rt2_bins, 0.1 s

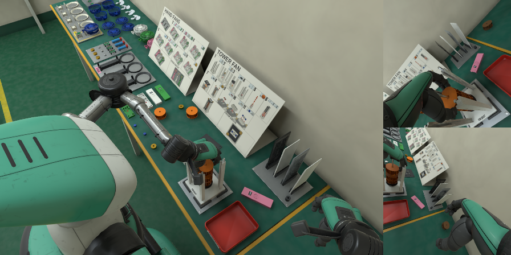R 448 -363 332, 0 0 -100, 84 54 1, 66, tips 15 6 124, 24 87 125, 7 87 125, -10 40 66, -21 39 60. L 416 0 187, 4 12 -99, -98 21 -1, 49, tips 15 -13 124, 23 -77 126, 6 -77 126, -10 -40 61, -21 -40 55. Base. Camera 102 -333 985, 38 48 -79, 76 -65 -4

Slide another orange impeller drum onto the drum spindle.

0 128 128 128 128 128 128 78 128 128 128 128 128 128 128 128 128 128 128 128 128 128 128 128 128 123 128 128 128 163 128 128 128 128 128 128 128 128 128 128 128 128 128 128 128 128 128 128
